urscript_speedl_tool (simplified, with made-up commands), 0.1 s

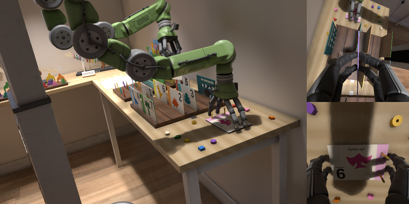R 208 456 961, -4 100 -3, -38 1 92, 126, tips 18 -83 141, 18 83 141, -18 83 140, -18 -83 141. L 48 256 1262, 7 89 -46, -83 -21 -52, 0, tips 18 7 146, 18 -6 146, -18 -6 147, -18 7 146. Base. Camera 454, -5 34 94, 99 16 0

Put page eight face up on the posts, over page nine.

right: speedl(in_tool([0.014, 0.011, -0.189, -0.05, -0.12, -0.26]), a=5)
right: rq_move(0)
right: set_thumb([0.000, -0.032, -0.022])
right: set_index([0.000, 0.028, -0.016])
right: set_middle([0.000, 0.028, -0.016])
right: set_ring([0.000, -0.026, -0.021])
left: speedl(in_tool([0.121, 0.000, 0.060, -0.44, 0.30, -0.62]), a=5)
left: rq_move(255)
left: set_thumb([0.000, 0.000, 0.000])
left: set_index([0.000, 0.000, 0.000])
left: set_middle([0.000, 0.000, 0.000])
left: set_ring([0.000, 0.000, 0.000])
set_base([0.000, 0.000, 0.00])
